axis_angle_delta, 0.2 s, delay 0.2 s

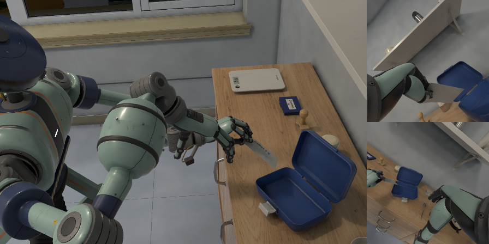R 507 -160 332, 0 0 -100, 100 0 0, 96, tips 15 -12 123, 21 106 124, 4 106 125, -13 107 122. L 653 107 147, 83 10 -55, -55 0 -83, 0, tips 15 -40 124, 21 -50 126, 3 -51 125, -12 -47 122. Camera 490 -932 994, -2 81 -59, 100 -2 -6

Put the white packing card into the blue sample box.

right position: 0.0 0.0 0.0; rotation: 0.62 -0.72 0.32 0.1
left position: 4.1 -5.4 -0.3; rotation: 0.38 0.03 -0.92 16.7; thumb: 0.1 -1.3 -0.5; index: -0.1 0.9 -0.3; middle: 0.1 0.4 -0.2; ring: 0.0 0.0 0.0
